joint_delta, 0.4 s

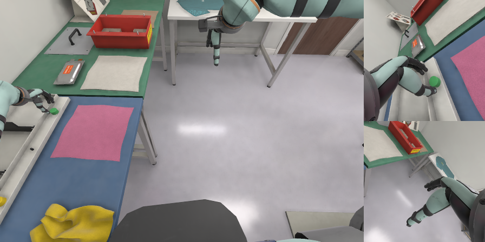R joints 109 63 -92 103 -126 76 -131, 556 -153 294, 0 0 -100, 100 0 0, 81, tips 13 -10 103, 18 89 104, 3 89 105. L joints 36 46 -2 63 62 -73 21, 597 491 63, 0 0 -100, -99 -14 0, 44, tips 13 -11 105, 20 -67 105, 5 -68 105. Torso joints 279. Base. Camera 116 -7 576, 57 -7 -82, -11 -99 1

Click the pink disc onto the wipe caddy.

R499500500500500500500500 L365562579705529379677500t500500500m500500500 B500500500
